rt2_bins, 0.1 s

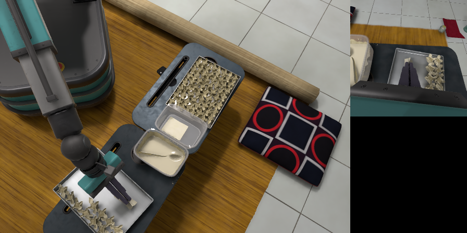R 726 223 245, 43 33 -84, 62 -79 0, 2. Camera 904 293 1197, -41 14 -90, 22 98 5

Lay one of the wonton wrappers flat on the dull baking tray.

0 128 128 125 128 128 128 249
